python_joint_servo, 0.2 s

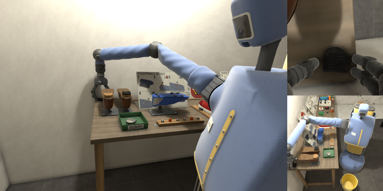R joints 123 48 -137 69 -78 27 92, 850 -650 830, 0 0 -100, 98 21 0, 68, tips 0 -46 176, 15 45 178, -15 45 178. Torso joints 447. Base. Camera 356 494 1235, 11 -95 -30, -99 -13 5
arm.servo_j([2.146, 0.844, -2.383, 1.200, -1.370, 0.469, 1.610])
arm.gripper.move(0.068)
arm.move_thumb(0.000, -0.046, 0.176)
arm.move_index(0.015, 0.045, 0.178)
arm.move_middle(-0.015, 0.045, 0.178)
torso.move(0.447)
base.move(0.000, 0.000, 0.000)

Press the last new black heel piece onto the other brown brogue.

arm.servo_j([2.139, 0.847, -2.381, 1.201, -1.364, 0.465, 1.611])
arm.gripper.move(0.060)
arm.move_thumb(0.000, -0.043, 0.176)
arm.move_index(0.015, 0.042, 0.178)
arm.move_middle(-0.015, 0.042, 0.178)
